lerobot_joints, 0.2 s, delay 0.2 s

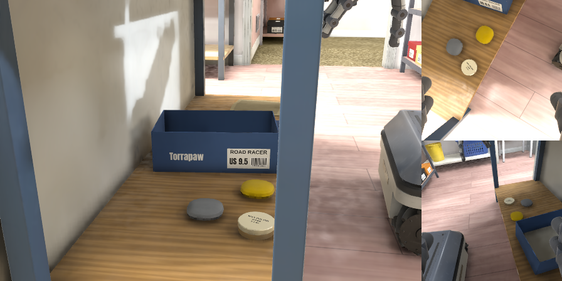R joints 20 88 55 63 -109 -6, 489 -110 577, -3 91 -42, 100 0 -8, 126, tips 0 -75 146, 12 74 147, -12 74 147. L joints 45 102 8 18 -95 -12, 419 429 552, 28 -14 -95, -84 -51 -17, 126, tips 0 75 145, 12 -74 147, -12 -74 147. Torso joints 187. Camera 470 1254 636, 24 -91 -34, -97 -26 -1
{"right_j1.pos": 19.9, "right_j2.pos": 88.1, "right_j3.pos": 55.2, "right_j4.pos": 62.7, "right_j5.pos": -109.0, "right_j6.pos": -6.4, "right_grip.pos": 100, "right_thumb_x.pos": 0.0, "right_thumb_y.pos": -74.9, "right_thumb_z.pos": 145.6, "right_index_x.pos": 11.5, "right_index_y.pos": 73.6, "right_index_z.pos": 146.8, "right_middle_x.pos": -11.5, "right_middle_y.pos": 73.6, "right_middle_z.pos": 146.8, "left_j1.pos": 44.5, "left_j2.pos": 101.8, "left_j3.pos": 7.7, "left_j4.pos": 17.6, "left_j5.pos": -95.3, "left_j6.pos": -11.8, "left_grip.pos": 100, "left_thumb_x.pos": 0.0, "left_thumb_y.pos": 75.2, "left_thumb_z.pos": 145.4, "left_index_x.pos": 11.5, "left_index_y.pos": -74.1, "left_index_z.pos": 146.5, "left_middle_x.pos": -11.5, "left_middle_y.pos": -74.1, "left_middle_z.pos": 146.5, "t1.pos": 187.2}

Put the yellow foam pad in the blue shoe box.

{"right_j1.pos": 19.9, "right_j2.pos": 88.4, "right_j3.pos": 54.9, "right_j4.pos": 62.8, "right_j5.pos": -109.2, "right_j6.pos": -6.1, "right_grip.pos": 100, "right_thumb_x.pos": 0.0, "right_thumb_y.pos": -74.9, "right_thumb_z.pos": 145.6, "right_index_x.pos": 11.5, "right_index_y.pos": 73.6, "right_index_z.pos": 146.8, "right_middle_x.pos": -11.5, "right_middle_y.pos": 73.6, "right_middle_z.pos": 146.8, "left_j1.pos": 44.5, "left_j2.pos": 102.1, "left_j3.pos": 8.0, "left_j4.pos": 17.6, "left_j5.pos": -95.7, "left_j6.pos": -11.7, "left_grip.pos": 100, "left_thumb_x.pos": 0.0, "left_thumb_y.pos": 75.2, "left_thumb_z.pos": 145.4, "left_index_x.pos": 11.5, "left_index_y.pos": -74.1, "left_index_z.pos": 146.5, "left_middle_x.pos": -11.5, "left_middle_y.pos": -74.1, "left_middle_z.pos": 146.5, "t1.pos": 175.8}
